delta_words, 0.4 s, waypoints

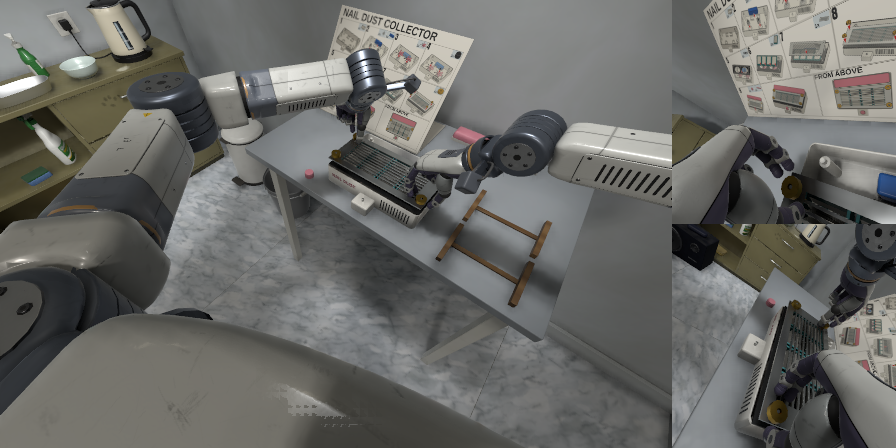R 187 422 375, -1 100 2, -65 -2 76, 34, tips 16 22 124, 23 71 126, 7 72 125, -10 40 66, -21 39 59. L 57 421 601, 1 100 2, 11 2 -99, 35, tips 15 -22 124, 24 -71 126, 6 -72 126, -10 -41 65, -21 -40 59. Base. Head 23 54. Camera 519, 0 81 58, 100 0 0

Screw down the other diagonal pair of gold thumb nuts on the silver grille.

R left 1 down 2 near 1 ccw 39 close 8t499504500i500494500m500496500r500500500l500500500 L down 4 near 1 tipnear 1 ccw 39 close 7t500496501i500506500m500505500r500500500l500500500 B500500500
